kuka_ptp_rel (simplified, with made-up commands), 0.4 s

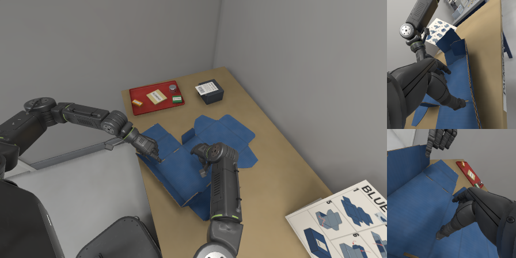R joints 83 22 -94 64 118 -57 -55, 590 -27 906, -1 0 -100, 6 100 0, 55, tips 13 -7 104, 13 84 105, 5 37 63, -8 33 56, -18 33 50. L joints 51 58 -62 122 77 -47 -11, 448 100 923, 11 -18 -98, -39 90 -20, 48, tips 13 2 103, 12 -80 105, 5 -36 63, -8 -34 56, -18 -33 50. Torso joints 706. Base. Camera 352 -241 1571, 40 42 -81, 75 -66 2

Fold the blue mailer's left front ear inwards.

R: PTP_REL {A1 -6.09, A2 -3.03, A3 1.23, A4 -6.01, A5 -1.52, A6 1.95, A7 -4.75}
R: GRIP(55.6)
L: PTP_REL {A1 -13.66, A2 2.94, A3 3.93, A4 4.66, A5 -30.83, A6 4.31, A7 29.53}
L: GRIP(47.5)
